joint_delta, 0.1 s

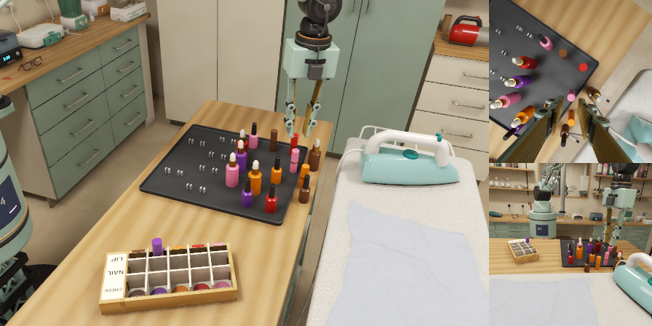R joints -28 48 81 0 53 -88, 827 419 157, -2 -2 -100, 90 44 -2, 32. Torso joints 148. Camera 956 -569 729, -22 78 -58, 95 30 4

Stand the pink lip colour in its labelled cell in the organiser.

R501501510505479496500
